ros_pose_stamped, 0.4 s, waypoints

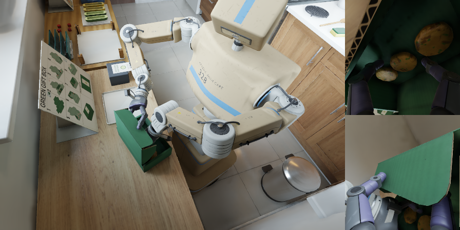R 489 -30 931, 66 74 -9, 55 -57 -61, 55, tips 0 -41 146, 0 31 146. L 445 -15 769, 23 -23 -95, 68 73 -1, 76, tips 0 47 146, 0 -46 146. Base. Camera 616 365 1608, -37 -44 -82, -83 56 7
right_pose: {position: {x: 0.4894, y: -0.0300, z: 0.9313}, orientation: {x: -0.734, y: -0.066, z: -0.494, w: 0.461}}
right_gripper: {position: 0.0554}
right_thumb: {thumb_x: 0.0000, thumb_y: -0.0413, thumb_z: 0.1464}
right_index: {index_x: 0.0000, index_y: 0.0307, index_z: 0.1457}
left_pose: {position: {x: 0.4445, y: -0.0151, z: 0.7686}, orientation: {x: 0.361, y: 0.918, z: -0.064, w: 0.151}}
left_gripper: {position: 0.0758}
left_thumb: {thumb_x: 0.0000, thumb_y: 0.0466, thumb_z: 0.1458}
left_index: {index_x: 0.0000, index_y: -0.0459, index_z: 0.1465}
base: {forward: 0.0000, left: 0.0000, turn_left: 0.000}

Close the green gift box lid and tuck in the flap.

right_pose: {position: {x: 0.4922, y: -0.0302, z: 0.9257}, orientation: {x: -0.735, y: -0.069, z: -0.493, w: 0.460}}
right_gripper: {position: 0.0538}
right_thumb: {thumb_x: 0.0000, thumb_y: -0.0370, thumb_z: 0.1461}
right_index: {index_x: 0.0000, index_y: 0.0336, index_z: 0.1464}
left_pose: {position: {x: 0.4436, y: -0.0141, z: 0.7599}, orientation: {x: 0.365, y: 0.917, z: -0.058, w: 0.149}}
left_gripper: {position: 0.0803}
left_thumb: {thumb_x: 0.0000, thumb_y: 0.0476, thumb_z: 0.1469}
left_index: {index_x: 0.0000, index_y: -0.0488, index_z: 0.1477}
base: {forward: 0.0003, left: -0.0005, turn_left: 0.001}
